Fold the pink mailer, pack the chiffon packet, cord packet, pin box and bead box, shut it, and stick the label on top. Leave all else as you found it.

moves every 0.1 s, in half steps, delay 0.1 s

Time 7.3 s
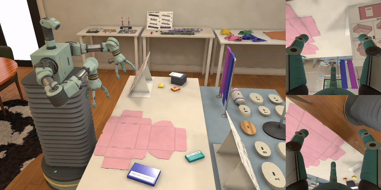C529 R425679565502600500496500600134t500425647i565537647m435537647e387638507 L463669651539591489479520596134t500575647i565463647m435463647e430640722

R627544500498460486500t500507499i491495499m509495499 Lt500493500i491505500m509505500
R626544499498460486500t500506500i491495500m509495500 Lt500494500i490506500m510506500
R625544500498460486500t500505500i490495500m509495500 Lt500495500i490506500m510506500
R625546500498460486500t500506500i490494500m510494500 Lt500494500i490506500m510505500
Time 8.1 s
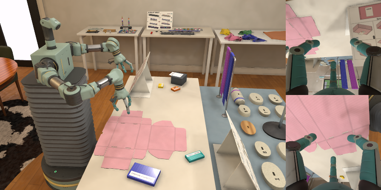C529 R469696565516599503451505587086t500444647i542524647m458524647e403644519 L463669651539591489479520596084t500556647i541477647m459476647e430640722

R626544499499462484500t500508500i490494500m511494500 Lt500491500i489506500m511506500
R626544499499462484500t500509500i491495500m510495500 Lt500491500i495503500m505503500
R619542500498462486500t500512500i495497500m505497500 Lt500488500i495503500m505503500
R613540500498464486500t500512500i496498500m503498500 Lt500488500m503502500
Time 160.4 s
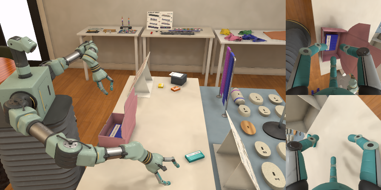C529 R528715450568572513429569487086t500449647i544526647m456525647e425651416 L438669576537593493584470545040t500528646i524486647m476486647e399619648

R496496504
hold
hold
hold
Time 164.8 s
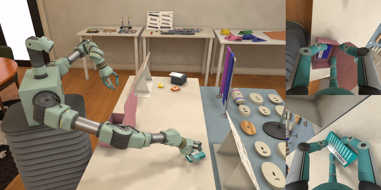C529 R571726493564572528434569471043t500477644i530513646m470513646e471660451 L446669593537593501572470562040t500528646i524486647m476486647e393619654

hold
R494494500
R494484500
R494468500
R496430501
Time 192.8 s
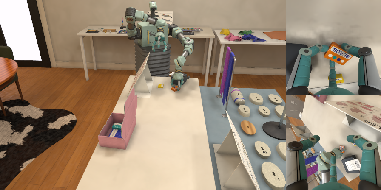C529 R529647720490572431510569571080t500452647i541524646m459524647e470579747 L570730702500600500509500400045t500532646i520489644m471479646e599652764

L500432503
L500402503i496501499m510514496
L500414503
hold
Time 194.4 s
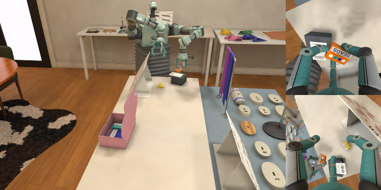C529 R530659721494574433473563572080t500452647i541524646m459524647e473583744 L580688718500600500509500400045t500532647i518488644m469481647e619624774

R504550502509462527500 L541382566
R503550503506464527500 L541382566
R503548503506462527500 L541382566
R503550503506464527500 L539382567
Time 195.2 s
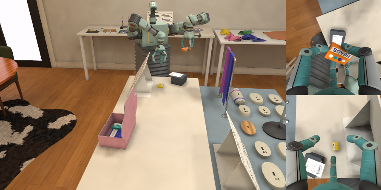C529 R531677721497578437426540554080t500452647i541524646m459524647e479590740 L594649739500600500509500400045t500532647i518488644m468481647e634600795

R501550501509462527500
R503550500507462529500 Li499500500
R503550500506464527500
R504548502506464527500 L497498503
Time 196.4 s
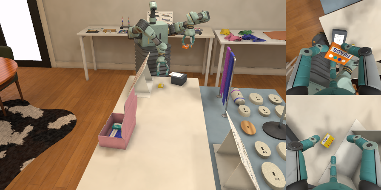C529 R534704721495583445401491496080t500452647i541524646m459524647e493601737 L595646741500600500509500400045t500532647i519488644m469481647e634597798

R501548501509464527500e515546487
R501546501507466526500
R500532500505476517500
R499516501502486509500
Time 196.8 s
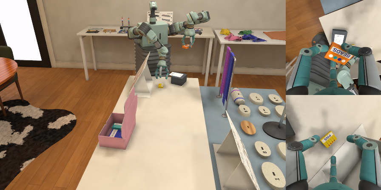C529 R535713721492585448406475474080t500452647i541524646m459524647e497608736 L595646741500600500509500400045t500532647i519488644m469481647e634597798

R500502503
hold
hold
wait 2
L496498501
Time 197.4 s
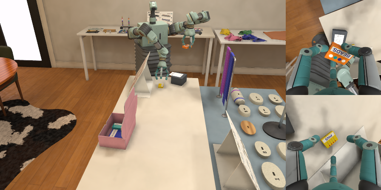C529 R535714721492585448408474471080t500452647i541524646m459524647e499609736 L595646741500600500509500400045t500532647i519488644m469481647e634597798

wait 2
R494524484t500502500i498499500m502499500e484538482 L496498501
R491548470t500505499i494496499m507496499e479566474
R488564460t500505500i496498500m504498500
R490556463t500505500i496498500m504498500
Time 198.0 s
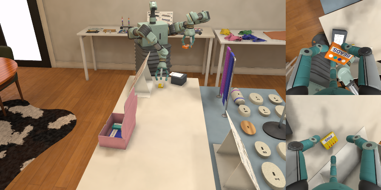C529 R535718719492585448408474471075t500454647i539523646m461523647e497613734 L595646741500600500509500400045t500532647i519488644m469481647e634597798

R493540474t500505500i496498500m503498500
R496526484t500501500i499499500m502499500
R496512493t500505499i494496499m507496499
R497504497t500502500i499499500m502499500
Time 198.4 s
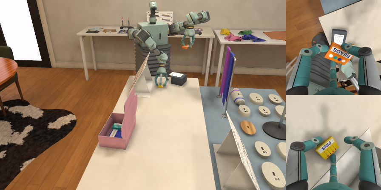C529 R534726713492585448408474471065t500459647i535520646m465520646e495622731 L595647741500600500509500400045t500532647i519488644m469481647e634597798

Rt500506499i494497499m506497499
Rt500501500i498499500m502499500 Li499500499
Rt500505499i494497499m507496499
Rt500506501i496498501m503498501
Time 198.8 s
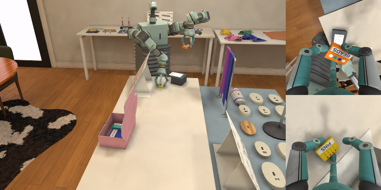C529 R534727713492585448408474471055t500464646i531518645m470518646e495622731 L595646741500600500509500400045t500532647i519488644m469481647e634597798

Rt500509501i498499501m503498501
Rt500497500i498499501m498500500
Ri497498501
Ri496498500
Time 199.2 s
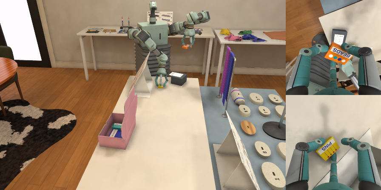C529 R534727713492585448408474471050t500467647i527516646m471518647e495622731 L595647741500600500509500400045t500532647i519488644m469481647e634597798

Rt500504499i498499499m503498499
Rt500510499i495497498m508495498
Rt500502500i499499500m502499500
Ri498499500m502498500
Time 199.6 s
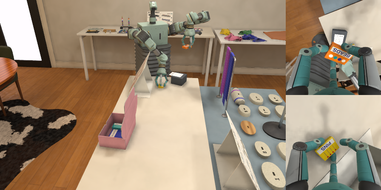C529 R534727713492585448408474471046t500467646i523514646m472517646e495622731 L595647741500600500509500400045t500532647i519488644m469481647e634597798

Rt500503499i494497498m507494498
Rt500509498i489494496m511491496
Rt500509497m510492496
R499496501t500511497i493496497m510491496
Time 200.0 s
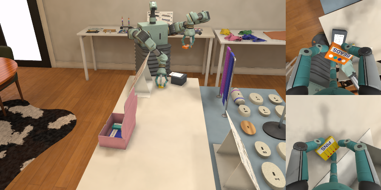C529 R534727713492585448408474471040t500466646i517510644m475516646e495622731 L595647741500600500509500400045t500532647i519488644m469481647e634597798

R499486501t500511497m509490496
R499468501m508488496
R499432501i499499500
R497404503 L497496503
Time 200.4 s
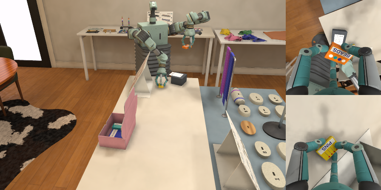C529 R534725713492585448408474471034t500468646i511506641m476518646e495621731 L595647741500600500509500400045t500532647i519488644m469481647e634597798

R497416503
R498452504
Rm507486496
hold
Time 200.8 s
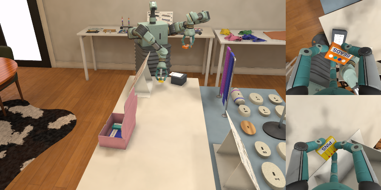C529 R534713713493585448408474471033t500468646i510506641m476518646e492610733 L594646741500600500509500400045t500532647i519488644m469481647e634597798

hold
hold
R497496503
R495474507500496500500
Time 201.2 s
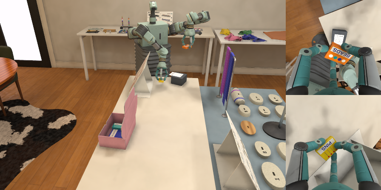C529 R534713713492585448408474471034t500467646i510506641m475517646e492610733 L595647741500600500509500400045t500532647i519488644m469481647e634597798

R495432513500488500500
R495394518500480500500
R493372522500476500500
R490368522500476500500
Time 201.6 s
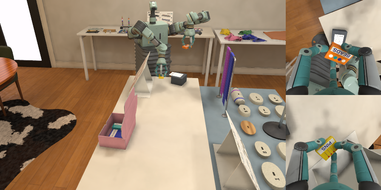C529 R534701715496585447410474464034t500467646i510506641m475517646e488603735 L595646741500600500509500400045t500532647i519488644m469481647e634597798

R489368521500474500500
R488368516500474500500e430408548
R487370515500474500500m507486496
R484368512500476500500
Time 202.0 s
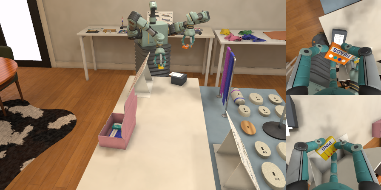C529 R532679718504585447417474451034t500467646i510506641m475517646e477586742 L595646741500600500509500400045t500532647i519488644m469481647e634597798

R483370511500476500500
R478368509500476500500
R476370509500474500500
R480392508500478500500
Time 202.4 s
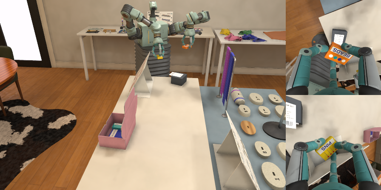C529 R529657719512585448425474439034t500467646i510506641m474516646e463574751 L594646741500600500509500400045t500532647i519488644m469481647e634597798

R486434505
hold
R499494501
hold
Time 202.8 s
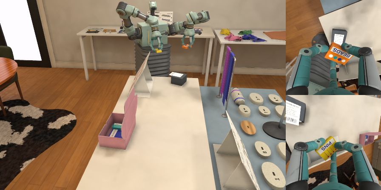C529 R527646720516585450430474434034t500467646i510506641m474516646e453569757 L594646741500600500509500400045t500532647i519488644m469481647e634597798

hold
hold
hold
R498498504 Li500500501
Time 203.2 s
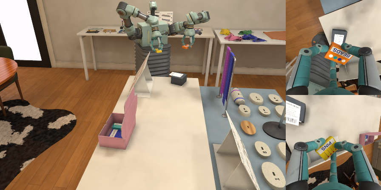C529 R528646720516585450430474434034t500467646i510506641m474516646e453569757 L594646741500600500509500400045t500532647i519488644m469481647e634597798

hold
hold
Li496504498m513512495
hold
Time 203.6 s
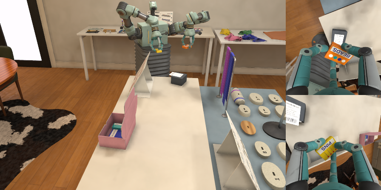C529 R528646720516585450430473434034t500467646i510506641m474516646e453569757 L594646741500600500509500400045t500532647i519488645m469481647e634597798

Li500501499m512513495
hold
B494495503
B484487508
Li499499500m511514495 B471477514
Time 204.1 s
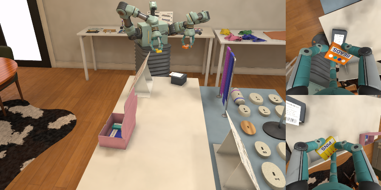C529 R528647720516585450430473434034t500467646i510506641m474516646e453569757 L594647741500600500509500400045t500532647i520488644m469481647e634597799

B461469519
B454462522
B450458524
B450458524
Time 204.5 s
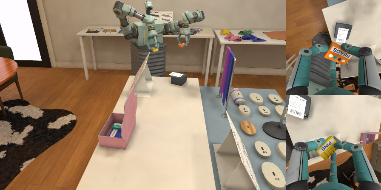C529 R518646731518585450433473430034t500467646i510506641m474516646e441569764 L584646755500600500514500401045t500532647i519487644m469481647e621596814

B453461523
B461467520
B470475515
B481485509
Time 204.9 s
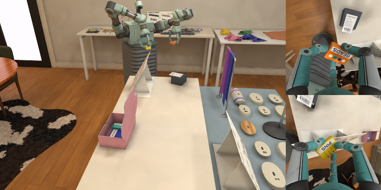C529 R504646744521585451438474426034t500467646i510506641m474516646e427569772 L568646772500600500520500402045t500532647i519487644m469481647e602597833

B491493504
B497491504
B497481508
B494466514
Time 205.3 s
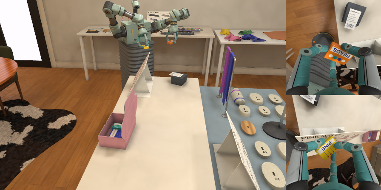C529 R500646747522585452439473425034t500467646i510506641m474516646e422570774 L564646777500600500522500402045t500532647i519487644m469481647e596597838

B490454518
B488443521
B487436524
B487432526
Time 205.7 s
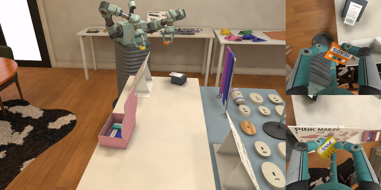C529 R490646744524585453443473423034t500467646i510506641m474516646e409569768 L552646777500600500526500403045t500532647i519487644m469481647e581596839

B486432527
B487434526
Li499499500 B488439525
B489446522
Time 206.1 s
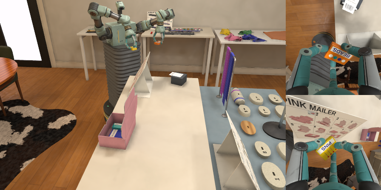C529 R472647739528585455448474418034t500467646i510506641m474516646e391569756 L531646775500600500533500406045t500532647i519487644m469481647e556597841

B491455518
Li496504498m512512495 B493466512
B496480507
Li500502500m511514495
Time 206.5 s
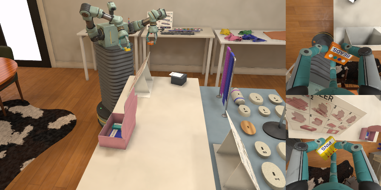C529 R459646734530585457453474416034t500467646i510506641m474516646e378569747 L516646774500600500538500407045t500532647i519487644m469481647e539597840

B501497502
B503494503
B504489505
Li499500499 B505484506
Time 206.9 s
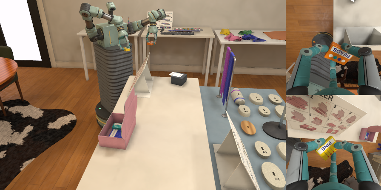C529 R460646734530585456454473416034t500467646i510506641m474516646e377569746 L517647774499600500539500408045t500532647i519488644m469481647e537597840

B507479508
B509474510
B510471511
B511468513
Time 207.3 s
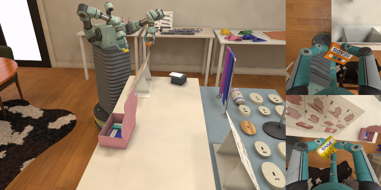C529 R456646728531585457455474415034t500467646i510506641m474516646e374569738 L512646769500600500540500409045t500532647i519487644m469481647e532597836

B513464515
B515460516
B516456517
Li499499500 B517453519
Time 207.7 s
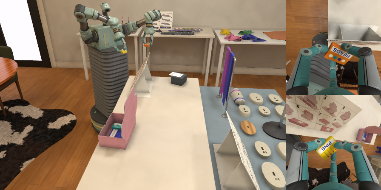C529 R453646718533585458459473413034t500467646i510506641m474516646e370569725 L508647761500600500544500410045t500532647i519487644m469481647e524597829

B519449521
B520446522
B521443523
B522440524
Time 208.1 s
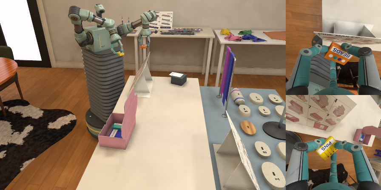C529 R448646703535585460464473411034t500467646i510506641m474516646e365569705 L500646749500600500549500413045t500532647i519486644m469481647e513597817

B524437525
B524435526
B525433527
B526431528
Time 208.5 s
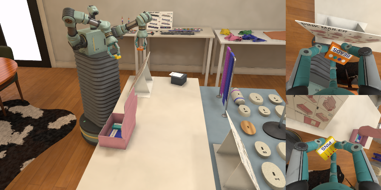C529 R443646684538585463470473408034t500467646i510506641m474516646e361569681 L492646734500600500555500416045t500532647i519486644m469481647e500597803

B527428529
B527427529
B528426530
B529425530
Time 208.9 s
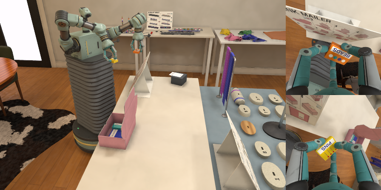C529 R440646662540585466477473406034t500467646i510506641m474516646e357569652 L485646715500600500561500421045t500532647i519486644m469481647e487597785

B529423531
B529422531
B529422531
B530422531
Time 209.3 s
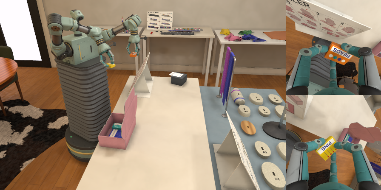C529 R438646638543585470485473405034t500467646i510506641m474516646e356569621 L478646695500600500568500427045t500532647i519486644m469481647e474597765

Li499499500 B530422531
B530423532
B529423531
B528424531
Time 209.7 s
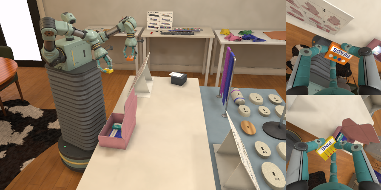C529 R438646613546585474493474404034t500467646i510506641m474516646e358569590 L473646673500600500574500433045t500532647i518486644m469481647e463597743

B528425530
B528426530
B528427529
B527429529
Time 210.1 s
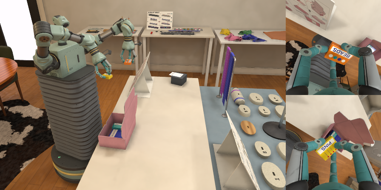C529 R439646589548585477502474404034t500467646i510506641m474516646e363569560 L469646653500600500579500439045t500532647i518485644m469481647e454597721

B526431528
B525433527
B524435526
B523438525
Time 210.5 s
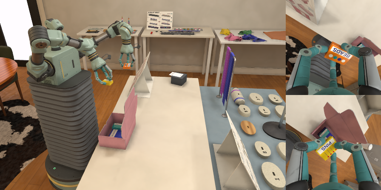C529 R444647567549585481509474404034t500467646i510506641m474516646e369569532 L468646633500600500584500446045t500532647i518485644m469481647e448597700

B522441524
B521444522
B520446521
B518449520
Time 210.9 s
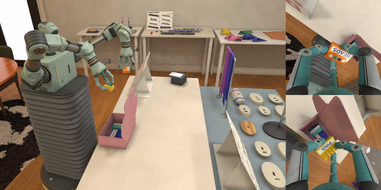C529 R448646549551585485516474405034t500467646i510506641m474516646e376569509 L468646616500600500587500451045t500532647i518485644m469481647e444597681

B517453519
B515457517
B514461516
B513465515
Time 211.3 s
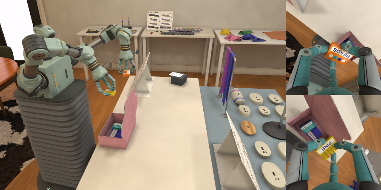C529 R452646534551585487520474406034t500467646i510506641m474516646e382569490 L469646602500600500590500456045t500532647i518485644m469481647e441597667

B512469513
B510472511
B508476509
B507481508
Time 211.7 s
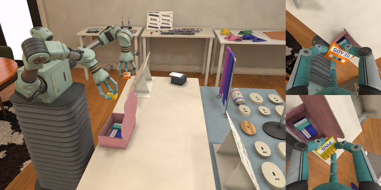C529 R456646525552585489524474407034t500467646i510506641m474516646e388569478 L470646594500600500591500459045t500532647i518485644m469481647e440597657

B505485506
B504489504
B502494502
hold
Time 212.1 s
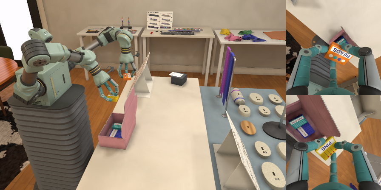C529 R458646520552585490526474407034t500467646i510506641m474516646e390569472 L471646589500600500592500461045t500532647i518485644m469481647e439597651

hold
hold
hold
hold
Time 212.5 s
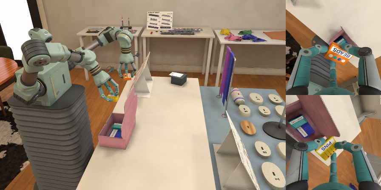C529 R458646520552585490526473407034t500467646i510506641m474516646e391569472 L471646589500600500592500461045t500532647i518485644m469481647e439597651

hold
R486538518
R477576540
R468612559500502500500
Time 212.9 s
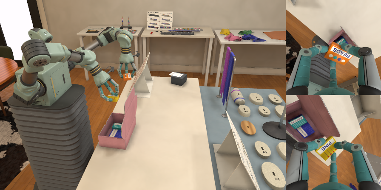C529 R458647520552585490526474407034t500467646i510506641m474516646e391569472 L471646589500600500592500461045t500532647i518485644m469481647e439597651

R470618562
R473618562
R477618561
R480618561
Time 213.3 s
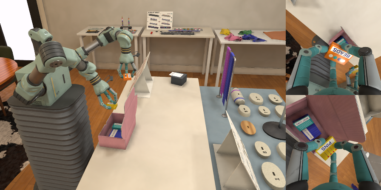C529 R453667530552585489525473407034t500467646i510506641m474516646e405575482 L471646589500600500592500461045t500532647i518485644m469481647e439597651

R483614559501502499500
R490580542e558558564
R493540522
R497506506500500500500
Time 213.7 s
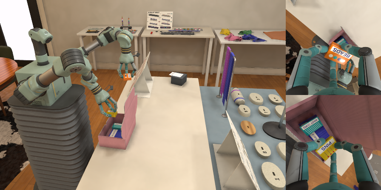C529 R451687541552585489524474407034t500467646i510506641m474516646e420588496 L471646589500600500592500461045t500532647i518485644m469481647e439597651

R496496498
hold
R498504491
R497536470
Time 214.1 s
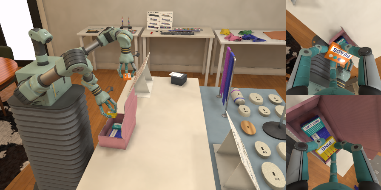C529 R450688541552585489524473407034t500467646i510506641m474516646e420588498 L471646589500600500592500461045t500532647i518485644m469481647e439597651

R495574450
R494604452
R494614467
R496616487
